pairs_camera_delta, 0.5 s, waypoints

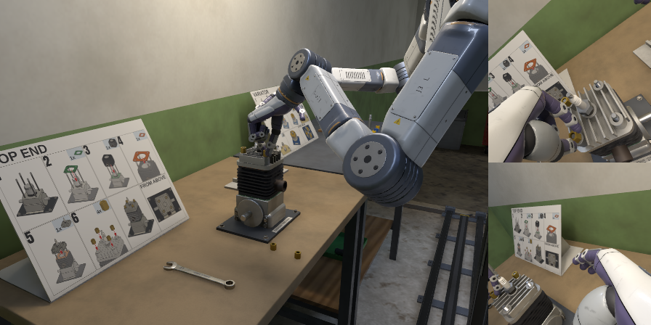R 102 -131 1166, -15 78 -61, -98 -5 18, 96, tips 15 -20 119, 21 114 120, 4 115 121, -13 115 118, -28 112 97. L 53 -31 973, 0 96 30, 90 12 -41, 0, tips 7 -38 125, 24 -55 126, 7 -45 71, -10 -41 62, -22 -41 56. Base. Camera 469, 0 -96 -29

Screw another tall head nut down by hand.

R: position x=+0 y=+0 z=+0 thumb thumb_x=+1 thumb_y=+0 thumb_z=+0 index index_x=+0 index_y=+0 index_z=-1 middle middle_x=+0 middle_y=+0 middle_z=+0 little little_x=+0 little_y=+0 little_z=+0 | L: position x=+0 y=+0 z=+0 grip=+7 thumb thumb_x=+6 thumb_y=+7 thumb_z=+0 index index_x=-6 index_y=-8 index_z=+0 middle middle_x=+0 middle_y=+0 middle_z=-1 ring ring_x=+0 ring_y=+0 ring_z=+0 little little_x=+0 little_y=+0 little_z=+0 | base forward=+0 left=+0 turn_left=+0.0
